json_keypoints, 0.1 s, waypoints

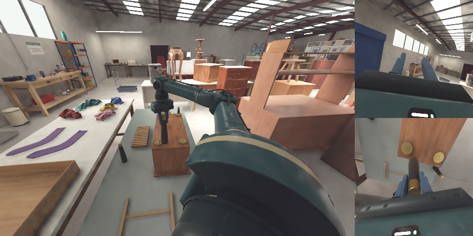R 433 -543 443, -1 1 -100, -45 -89 0, 28. L 521 260 784, 89 -9 46, -10 -100 0, 42. Base. Head -60 29. Camera 75 -79 782, 44 -76 -48, -87 -50 0
{"right": {"points": [434.1, -543.8, 562.9, 443.6, -521.6, 442.9, 422.0, -564.5, 442.9]}, "left": {"points": [414.6, 270.6, 729.1, 518.0, 229.4, 783.6, 523.9, 291.0, 783.8]}, "base": [0.0, 0.0, 0.000], "head": [-1.047, 0.498]}

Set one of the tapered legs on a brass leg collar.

{"right": {"points": [457.6, -573.5, 571.1, 461.1, -564.5, 451.0, 452.2, -582.9, 451.1]}, "left": {"points": [414.7, 271.0, 728.3, 517.9, 229.4, 782.9, 524.1, 291.0, 783.0]}, "base": [0.4, 0.3, 0.000], "head": [-1.044, 0.499]}
